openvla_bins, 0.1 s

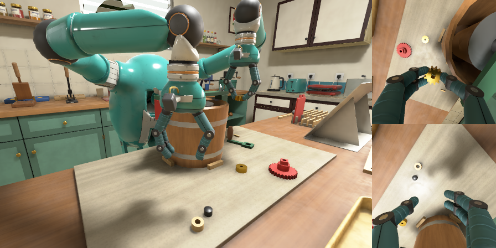R -9 57 374, -2 96 29, -97 -8 21, 50, tips 0 -39 146, 12 28 147, -12 28 147. L 176 -94 561, 0 96 26, -83 -15 54, 20, tips 0 19 145, 12 -18 147, -12 -19 146. Base. Camera 296, 0 -96 -28

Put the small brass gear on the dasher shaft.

139 139 125 128 146 134 74 128 131 128 128 128 128 128 128 128 112 117 129 128 130 128 12 128 128 128 128 128 128 128 128 128 128 128 128
